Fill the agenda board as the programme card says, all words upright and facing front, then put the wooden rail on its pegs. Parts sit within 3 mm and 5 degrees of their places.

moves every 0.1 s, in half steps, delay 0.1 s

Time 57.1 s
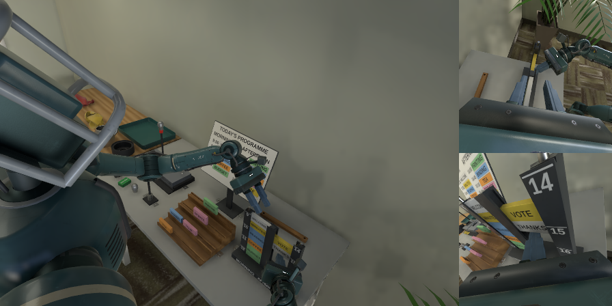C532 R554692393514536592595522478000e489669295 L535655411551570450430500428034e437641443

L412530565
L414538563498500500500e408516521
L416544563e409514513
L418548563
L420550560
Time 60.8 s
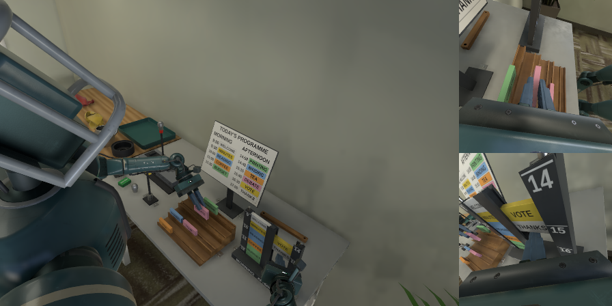C532 R554692393514536592595522477000e489670295 L485693449553566447430499429011e388648448

L552408459
L561416450
L567426445
L572436440
L578442436
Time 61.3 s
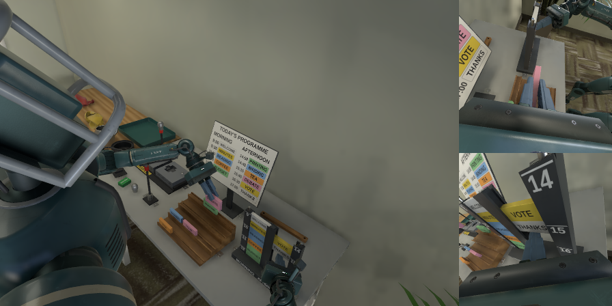C532 R554692393514536592595522477000e489670295 L498670438553566447430499429011e397645452

L580448434
L582454433e589504483
L581462431e590504477
L583468429e592498473
L583472429e589492469
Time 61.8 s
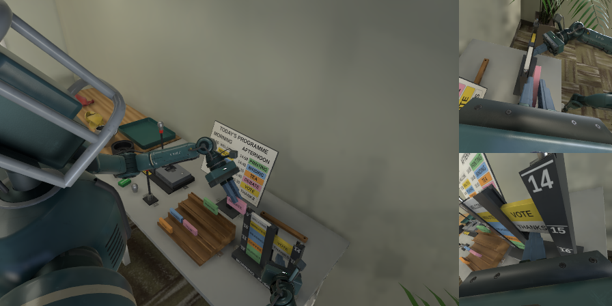C532 R554692393514536592595522477000e489670295 L521657419553566447430499429011e424645447

L585476427
L585484425
L585488425
L579494428
L570498435
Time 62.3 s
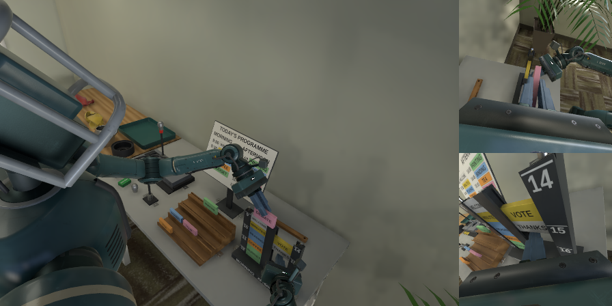C532 R554692393514536592595522477000e489670295 L543653399553566447430499429011e446641436

L549502453
L529502473
L513502489
hold
hold
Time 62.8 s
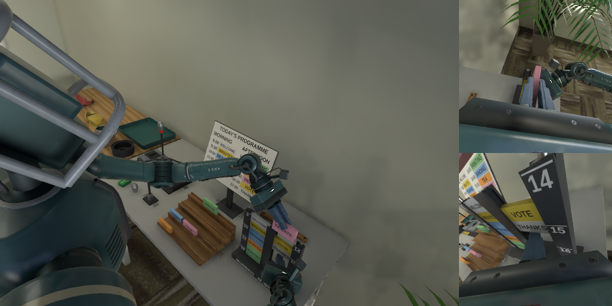C532 R554692393514536592595522477000e489670295 L553653390553566447430499429011e453639430

hold
hold
L513506513
L523512524
L520518522
L509522511
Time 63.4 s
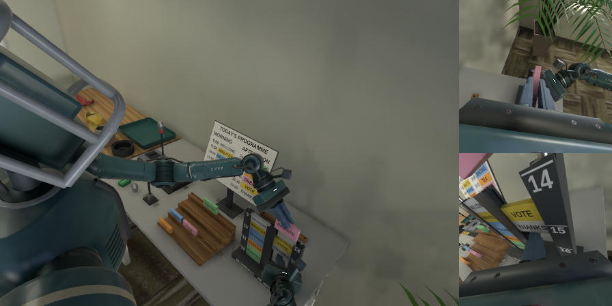C532 R554692393514536592595522477000e489670295 L555655393553566447430499429011e454637429

L504526502
L502532500
L500536500
L500536500
L500526500
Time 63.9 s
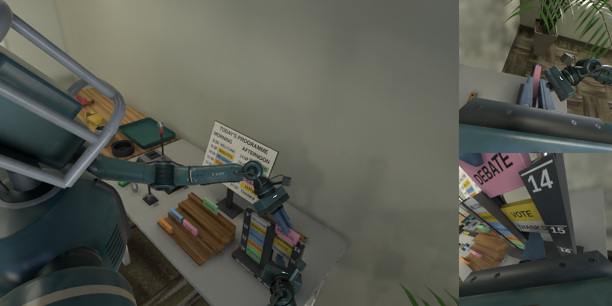C532 R554692393514536592595522477000e489670295 L556663394553566447430499429011e454640428

L500516500500500500513
L500506500
L500502500
hold
L498496502500500500510
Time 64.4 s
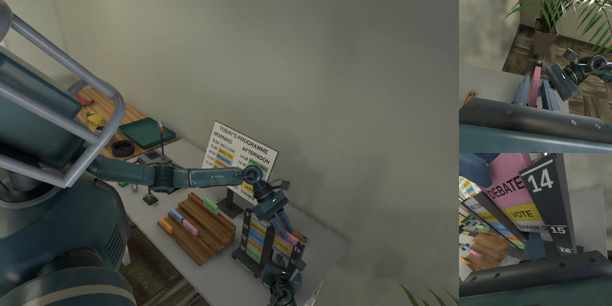C532 R554692393514536592595522477000e489670295 L556666394553566447430499429024e453641427

L487474511e493500509
R500502500 L472450521502500502500
R500516498498502500500e493502509 L443452536507500505500
R500534498496502502500 L414468547509500509500
R500544500494504503500 L399492553507500509500
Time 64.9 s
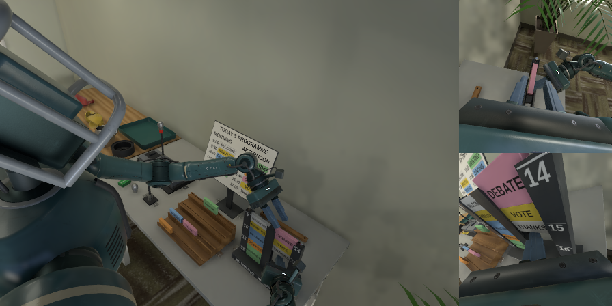C532 R554696393514537592595522476000e488670296 L545657401551570450430500428034e446640436

R500542500496504502500 L393506551507500507500
R500534500496502502500 L394516549505500508500
R500524500 L394522549505502508500
R500510500498502500500 L394528549505502506500
L396532547505502506500e398510528
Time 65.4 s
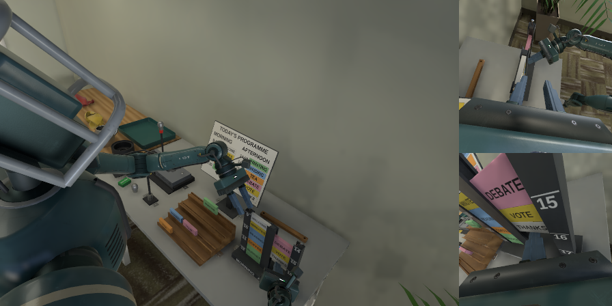C532 R554703393515540590594523474000e487670298 L518660414547575454430500429034e422643449

L394536547505500506500
L396538545505500506500
L400540544505500506500
L400544544505502506500
L400548544505502506500
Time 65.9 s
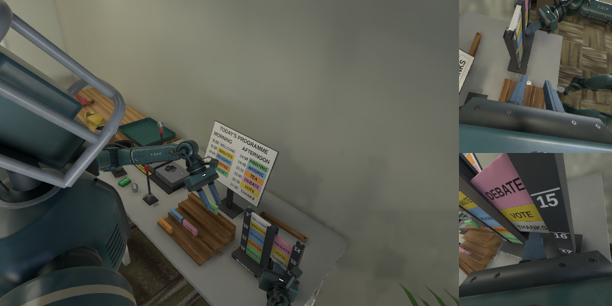C532 R554703393516540590594523473000e487670298 L494669425544579457430500428034e400642453

L404548544505500506500
L404552542505500506500
L404556542505500506500
L410560539505500506500
L414566539505500506500
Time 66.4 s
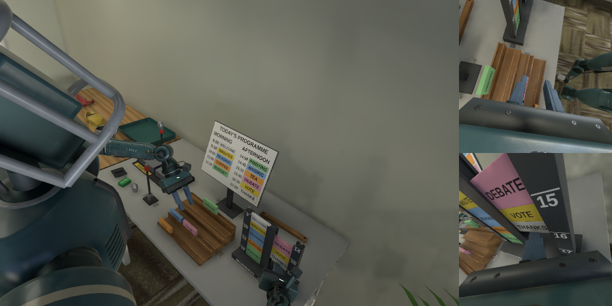C532 R554703393516540590594523473000e487670298 L469682436541582460430500429034e374629455

L417574539505500508500
L421582536505500508500
L435586529507500507500
L452584521507500507500
L473564513505500506500
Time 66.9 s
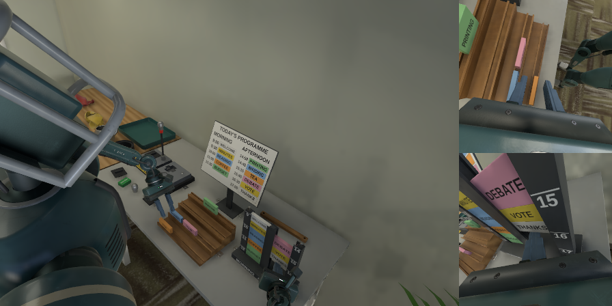C532 R554703393516540590594523473000e487670298 L449702445536586464430500429034e365618455

L488542505502500504500
L498518502502500502500
L500506500
hold
hold
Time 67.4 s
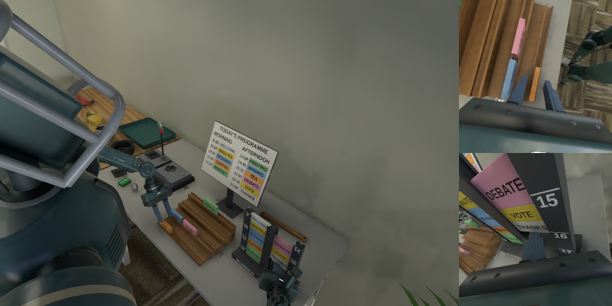C532 R554703393516540590594523473000e487670298 L447709446534588466430499429034e364624453

hold
L500522500
L500544498
L500546496
L500532498
L500516500
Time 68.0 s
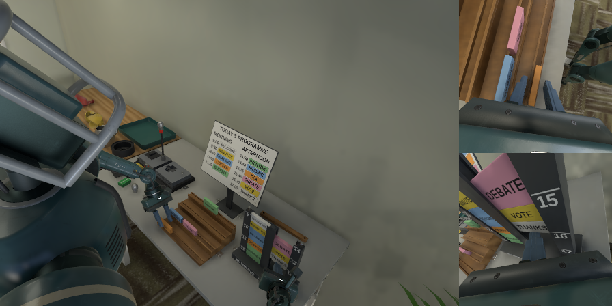C532 R554703393516540590594523473000e487670298 L447717446534588466430499429034e365630451

L500506500
hold
L498500500500500500466
hold
hold
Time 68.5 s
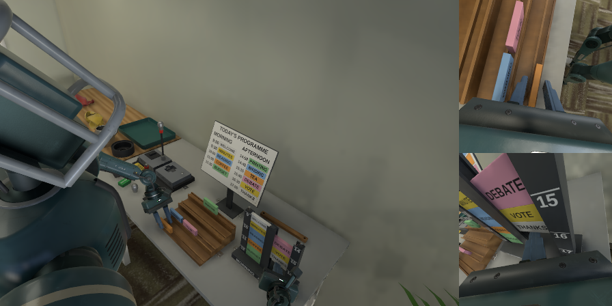C532 R554703393516540590594523473000e487670298 L446718446534588466430499429023e366631450

hold
hold
hold
L502494500
L506470499
